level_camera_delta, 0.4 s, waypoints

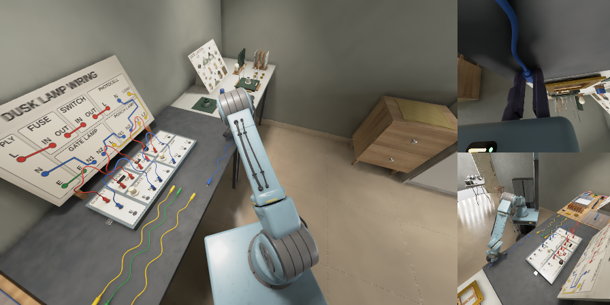R 45 663 769, 18 88 44, -93 0 37, 12. Base. Camera 678, 0 76 65, 100 0 0

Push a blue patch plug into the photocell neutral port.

R494492498497501502488 B500500500
